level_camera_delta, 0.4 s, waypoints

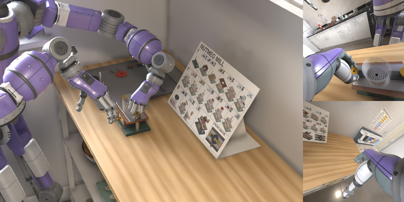R -169 806 1207, 0 100 0, 93 0 -36, 96, tips 15 -12 123, 21 106 124, 4 106 125, -13 107 122. L -58 1029 1534, -13 99 9, 61 0 79, 20, tips 16 -30 124, 23 -64 125, 6 -65 125, -10 -40 60. Base. Camera 1120, 0 54 84, 100 0 0

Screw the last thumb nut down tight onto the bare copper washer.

R499499500500500500500 L499500500500609500485t499487497i499507498m500507498r500498496 B500499500
